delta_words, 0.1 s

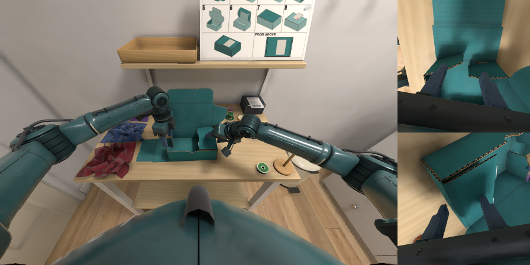R 67 451 402, -45 78 44, -88 -48 -4, 56. L -140 447 395, 0 100 -2, 16 2 99, 57. Base. Head 0 46. Camera 529, 0 72 70, 100 0 0

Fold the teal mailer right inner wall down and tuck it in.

R left 4 down 13 away 2 tipaway 2 cw 1 tipright 10 close 1 L left 1 down 11 near 2 tipaway 0 open 1 B500500500
